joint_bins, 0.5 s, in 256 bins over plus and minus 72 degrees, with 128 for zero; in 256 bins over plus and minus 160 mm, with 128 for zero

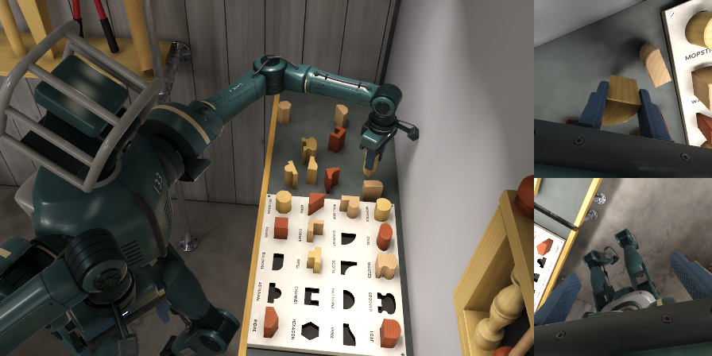R joints 149 53 -103 114 -43 107 -95, 290 -218 367, 0 0 -100, -35 -94 0, 110. L joints 76 84 -73 80 88 -92 -13, 398 578 101, 0 0 -100, -15 -99 0, 35. Torso joints 347. Base. Camera 649 -426 1124, -34 58 -74, 86 51 1

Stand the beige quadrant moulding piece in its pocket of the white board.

128 129 128 129 127 127 128 255 134 126 132 135 127 118 174 51 131 128 128 128
